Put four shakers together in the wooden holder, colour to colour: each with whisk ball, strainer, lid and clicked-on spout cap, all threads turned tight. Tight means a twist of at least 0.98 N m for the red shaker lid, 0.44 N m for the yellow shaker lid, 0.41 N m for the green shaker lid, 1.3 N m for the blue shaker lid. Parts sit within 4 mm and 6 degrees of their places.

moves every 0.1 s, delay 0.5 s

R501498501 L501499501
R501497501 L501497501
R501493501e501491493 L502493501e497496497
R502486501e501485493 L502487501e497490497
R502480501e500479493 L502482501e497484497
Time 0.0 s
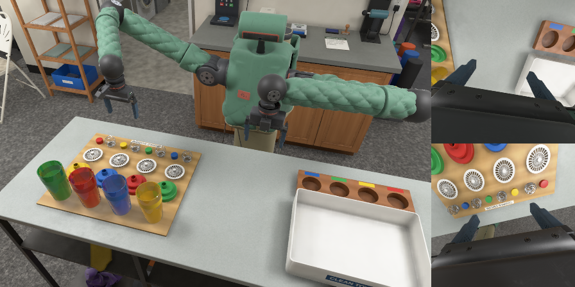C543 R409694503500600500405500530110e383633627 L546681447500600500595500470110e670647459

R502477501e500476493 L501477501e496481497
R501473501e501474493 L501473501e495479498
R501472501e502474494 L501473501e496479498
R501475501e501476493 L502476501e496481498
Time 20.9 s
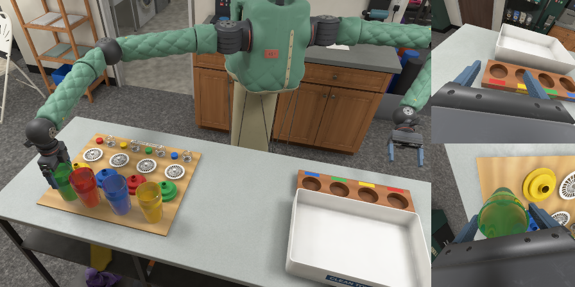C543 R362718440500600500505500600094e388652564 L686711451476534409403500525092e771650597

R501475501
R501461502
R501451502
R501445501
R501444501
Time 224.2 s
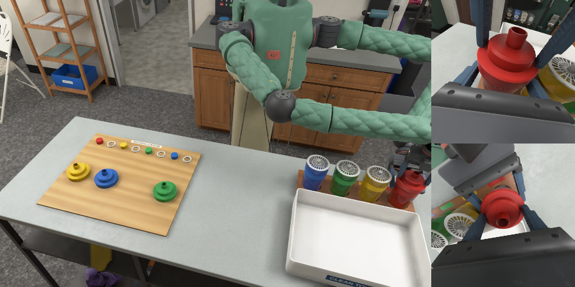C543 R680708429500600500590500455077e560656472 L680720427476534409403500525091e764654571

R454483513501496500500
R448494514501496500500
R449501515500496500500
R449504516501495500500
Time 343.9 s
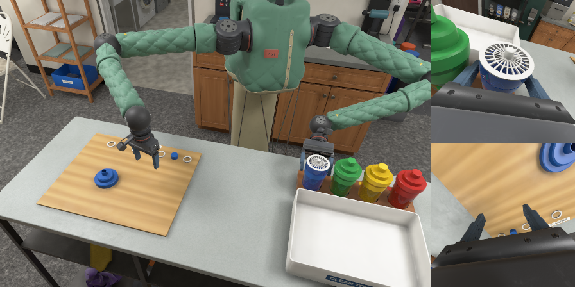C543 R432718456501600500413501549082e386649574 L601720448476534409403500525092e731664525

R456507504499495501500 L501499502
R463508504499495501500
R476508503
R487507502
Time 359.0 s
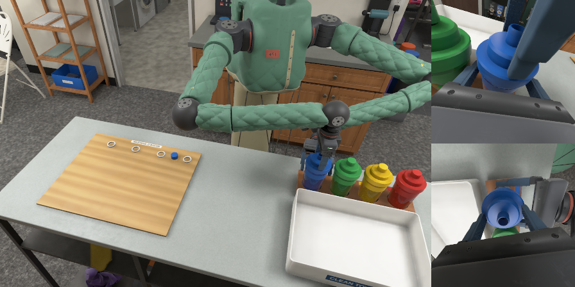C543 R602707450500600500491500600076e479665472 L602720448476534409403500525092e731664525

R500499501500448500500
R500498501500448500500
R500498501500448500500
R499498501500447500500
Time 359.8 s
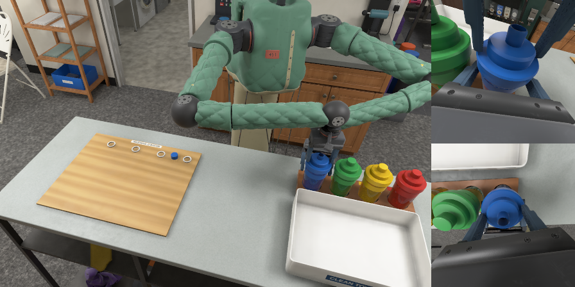C543 R602707450500600500401500488076e478662472 L602720448476534409403500525092e731664525

R500501502500490500500
hold
hold
R499499501500501500460
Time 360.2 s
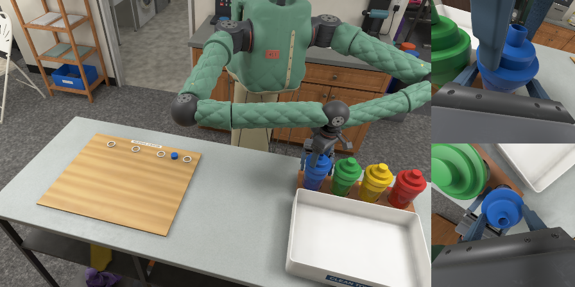C543 R602706450500600500439500421076e478660472 L602720448476534409403500525092e731664525

R499499501500500500460
R499499501500500500460
hold
R500499501500500500490
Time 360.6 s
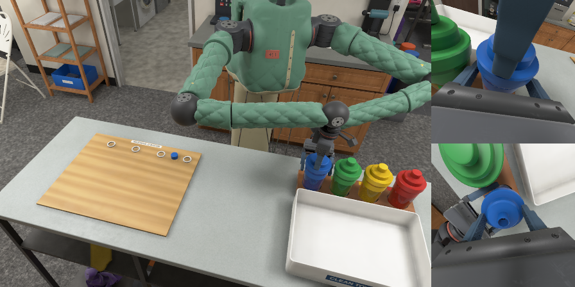C543 R602707450500600500454500411076e478660472 L602720448476534409403500525092e731664525

R500499501500500500490
R500499501500500500490
R500503501
R499507501
R499508501
hold
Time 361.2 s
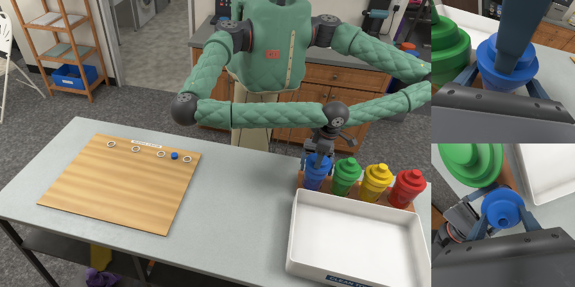C543 R602707450500600500454500411065e478660472 L602720448476534409403500525092e731664525

hold
R500508501500521500500
R500508501500542500500
R499508501500548499500
R499508501500551499500
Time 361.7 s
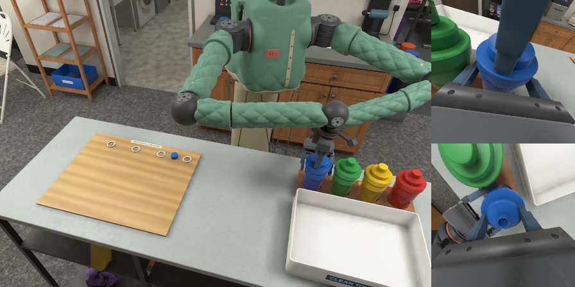C543 R602707450500600500454499411065e478660472 L602720448476534409403500525092e731664524

R500508501500550500500e502508500
R500508501500550500500 L500499501500500500460
R499508501500550499500 L500499501500500500460
R499508501500550499500 L499498501500500500460
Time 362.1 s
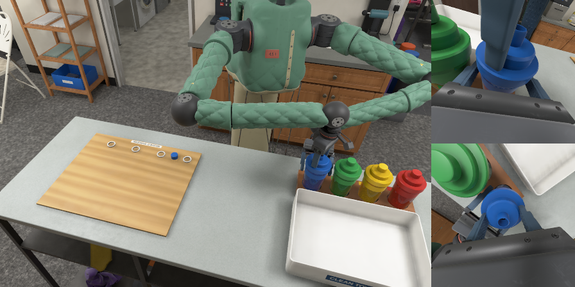C543 R602707450500600500418500443065e478662472 L602720448476534409403500525092e731664524

R499508501500549500500 L499498500500500500460
R500508501500551500500 L499498500500500500490
R499508501500550500500 L499498501500500499490
R499508501499550500500 L499498501500500499490
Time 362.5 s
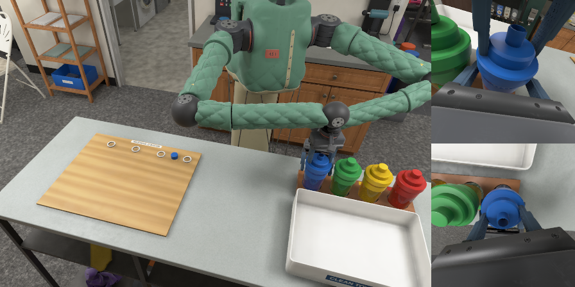C543 R602707450500600500401500515065e478663472 L602721448476534409403500525086e731664525

R499508501499550500500
R499508501500550500500
R499508501500549500500e503508500
R499508502499551500500
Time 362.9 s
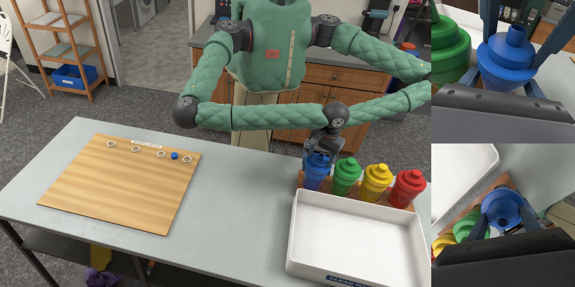C543 R602708450500600500437500578065e479665472 L602721448476534409403499525082e731664525

R499508502499551500500
R499508501500550500500
R499508501500551500500
R499508501500551500500
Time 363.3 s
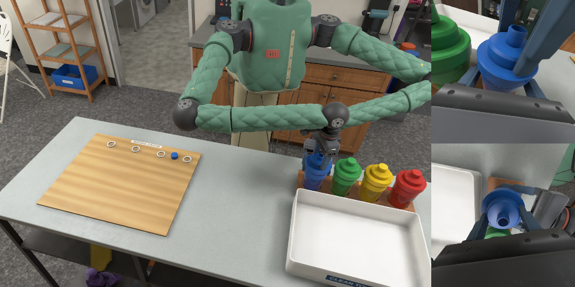C543 R602708450500600501506499600065e479667472 L602721448476534409403499525082e731664525

R499508502500551500500
R499508502500548501500
R500510502500535501500
R499512502500522500500
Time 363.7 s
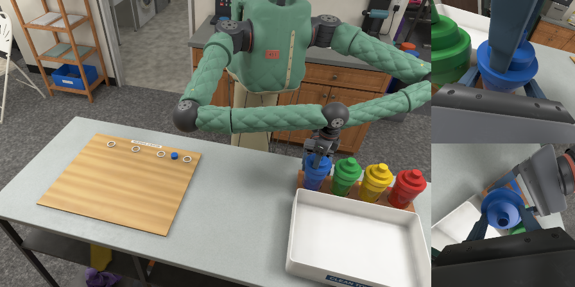C543 R602708450500600500572500569065e479669472 L602721448476534409403500526082e731664525

R499512502500517500500
R499512501500515501500
R500512501500515501500
R499512502500515500500
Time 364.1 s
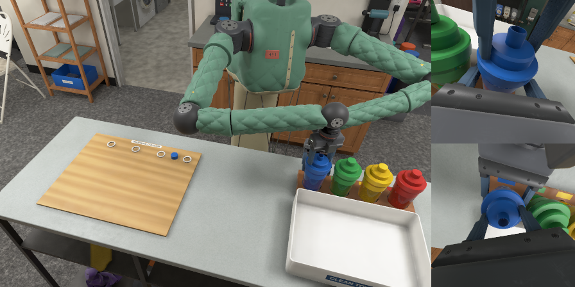C543 R602708450500600500599500510065e479672473 L602721448476534409403499526082e731664525

R500512502500516500500
R500511502500516500500
R500511502500513500500
hold
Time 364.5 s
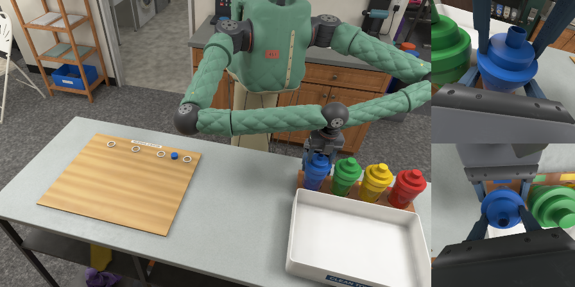C543 R602708450500600500599500488065e480673473 L602721448475534409403499526082e732664525

hold
R500505501500505500500 L500498501500495500510
R500499501500503500513
R500498502 L500498501
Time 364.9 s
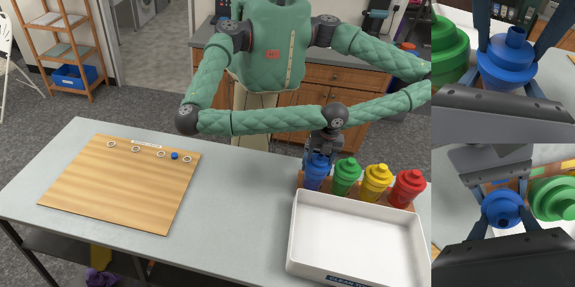C543 R602708450500600500597500475065e480674473 L601721448472534410404500529082e732663526

hold
hold
R499497502
R499488501
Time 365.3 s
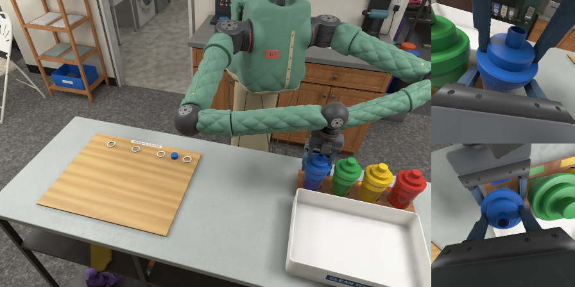C543 R602708450500600500596500474065e480674473 L602720448474534410404499527092e732663525

R499477501e500479497
R494468503e495466497
R486465505500500500474e489471500
R473474509e478488506
